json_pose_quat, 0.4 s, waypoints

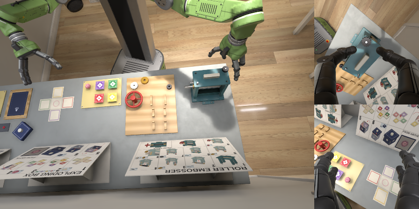R 566 -45 266, 55 56 -62, 74 -67 5, 126, tips 18 -74 147, 18 74 147, -18 74 147, -18 -74 147. L 305 701 237, 0 0 -100, 57 82 0, 38, tips 18 26 146, 18 -28 147, -18 -74 147, -18 74 147. Base. Camera 762 632 918, -29 -21 -94, -31 94 -12
{"right": {"position": [0.566, -0.045, 0.266], "rotation": [0.156, -0.819, -0.372, -0.408], "gripper": 0.126, "thumb": [0.018, -0.074, 0.147], "index": [0.018, 0.074, 0.147], "middle": [-0.018, 0.074, 0.147], "ring": [-0.018, -0.074, 0.147]}, "left": {"position": [0.305, 0.701, 0.237], "rotation": [0.001, -0.296, -0.955, -0.001], "gripper": 0.038, "thumb": [0.018, 0.026, 0.146], "index": [0.018, -0.028, 0.147], "middle": [-0.018, -0.074, 0.147], "ring": [-0.018, 0.074, 0.147]}, "base": [0.000, 0.000, 0.000]}

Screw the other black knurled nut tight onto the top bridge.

{"left": {"position": [0.305, 0.701, 0.245], "rotation": [0.002, -0.296, -0.955, 0.001], "thumb": [0.018, 0.026, 0.147], "middle": [-0.018, -0.074, 0.146], "ring": [-0.018, 0.074, 0.146]}}
